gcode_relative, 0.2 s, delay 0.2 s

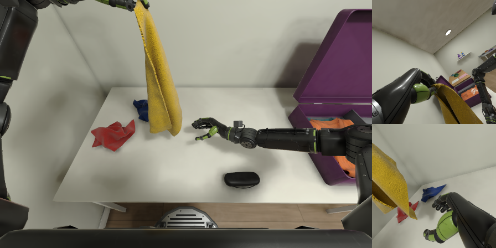R 468 -47 148, -14 91 -39, 99 15 2, 60, tips 15 9 125, 21 84 125, 4 84 125, -12 84 122, -28 87 109. L 487 107 584, 2 -77 -64, -4 64 -77, 0, tips 17 -57 121, 20 -70 126, 4 -62 123, -13 -60 122, -27 -62 109. Base. Head 0 52. Camera 99 0 675, 61 0 -79, 0 -100 0

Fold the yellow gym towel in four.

T1 G91 G1 X0.0 Y0.0 Z0.0 A0.0 B0.0 C0.0 S59.7
